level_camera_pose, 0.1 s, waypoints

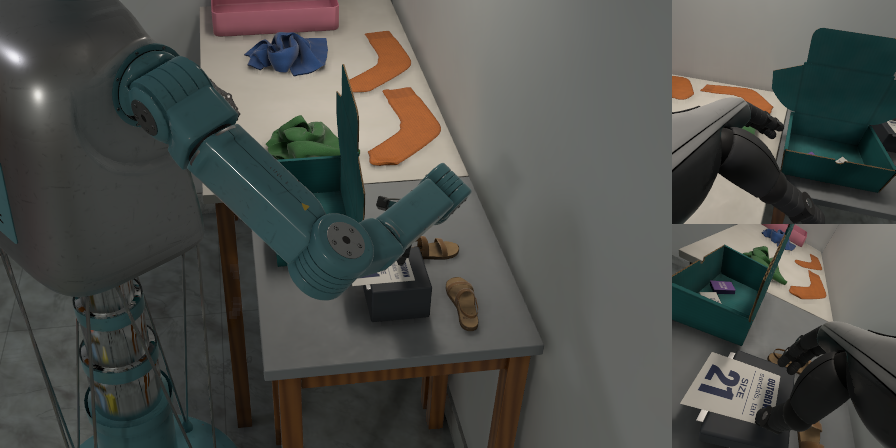R 119 985 1237, -23 97 -2, 11 4 99, 57, tips 15 11 125, 21 83 126, 4 83 125. L -259 920 1562, 42 67 -61, -82 0 -57, 96, tips 15 12 123, 21 -106 124, 4 -106 125. Base. Camera 1119, 0 60 80, 100 0 0
R530746559477597498511504599057t500500500i500500500m500500500 L435730641542567439418500443096t500500500i500500500m500500500 B500500500

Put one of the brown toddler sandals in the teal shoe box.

R539751568486599500500500600057t500501500 B500500501
